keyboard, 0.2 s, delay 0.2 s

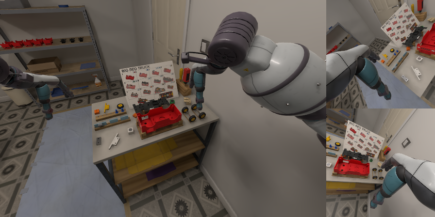R 132 299 433, 0 100 0, 2 0 100, 119, tips 21 -14 152, 30 130 154, 6 130 155. L -441 350 436, 0 100 0, -2 0 -100, 119, tips 21 13 152, 30 -130 154, 6 -130 154. Base. Camera 664, 0 65 76, 100 0 0

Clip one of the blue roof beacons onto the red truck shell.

B 19 26 0.0
